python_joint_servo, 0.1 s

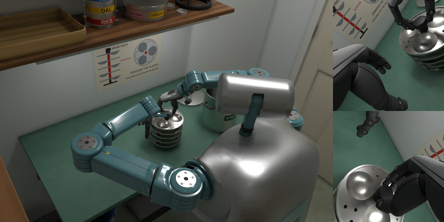R joints 99 36 -87 104 67 -63 39, 553 -79 178, -1 0 -100, 84 55 -1, 27, tips 14 26 124, 21 68 125, 4 69 125. L joints 103 37 -90 117 60 -74 65, 510 79 192, 0 0 -100, -94 34 0, 70, tips 15 -5 124, 21 -89 126, 4 -89 125. Torso joints 249. Base. Camera -269 620 1042, 60 -51 -62, -61 -79 6
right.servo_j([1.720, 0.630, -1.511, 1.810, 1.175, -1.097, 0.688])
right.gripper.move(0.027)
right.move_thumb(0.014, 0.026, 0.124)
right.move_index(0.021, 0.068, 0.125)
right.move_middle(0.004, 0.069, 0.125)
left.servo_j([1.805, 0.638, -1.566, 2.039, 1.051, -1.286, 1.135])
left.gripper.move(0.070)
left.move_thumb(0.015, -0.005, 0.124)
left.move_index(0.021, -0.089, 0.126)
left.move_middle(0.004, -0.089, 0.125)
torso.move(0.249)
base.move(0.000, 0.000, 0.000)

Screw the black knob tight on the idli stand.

right.servo_j([1.731, 0.531, -1.538, 1.850, 0.959, -1.380, 1.260])
right.gripper.move(0.013)
right.move_thumb(0.017, 0.039, 0.120)
right.move_index(0.020, 0.060, 0.123)
right.move_middle(0.005, 0.064, 0.123)
left.servo_j([1.804, 0.638, -1.566, 2.037, 1.050, -1.284, 1.134])
left.move_thumb(0.015, -0.004, 0.124)
left.move_index(0.021, -0.090, 0.126)
